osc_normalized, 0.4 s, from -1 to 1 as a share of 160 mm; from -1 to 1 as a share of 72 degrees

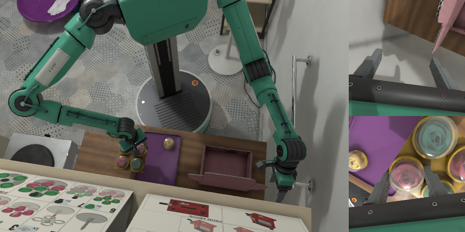R 455 -300 119, 17 5 -98, 26 -97 -1, 59. L 849 139 285, 43 -26 -87, -80 34 -50, 86. Base. Camera 870 -200 1380, -37 8 -92, 36 93 -6

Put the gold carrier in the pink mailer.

[0.161, 0.553, -0.003, 0.000, 0.000, 0.000, 0.09, 0.168, -0.035, -0.045, 0.000, 0.000, 0.000, -0.56, 0.000, 0.000, 0.000]
